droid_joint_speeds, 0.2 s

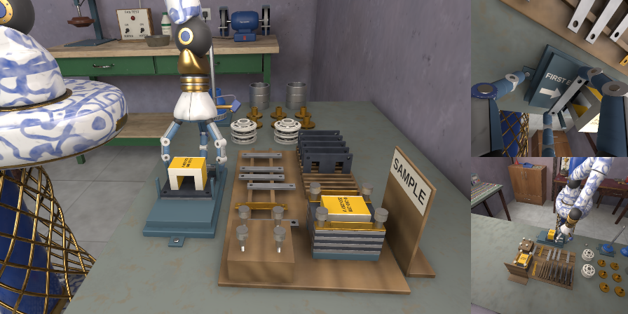R joints -36 43 -30 128 26 18 81, 398 1 37, -2 -22 -98, -6 -97 22, 99, tips 0 -53 147, 54 26 147, -53 26 147. Torso joints 576. Base. Camera 541 -579 355, -9 88 -47, 100 8 -3

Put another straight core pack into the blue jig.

[0.13, 0.03, 0.05, -0.01, 0.01, -0.06, -0.08, 0.41, 0.000, 0.000, 0.000, 0.000, 0.000, 0.000, 0.000, 0.000, 0.000, 0.000, 0.000, 0.000, 0.00]
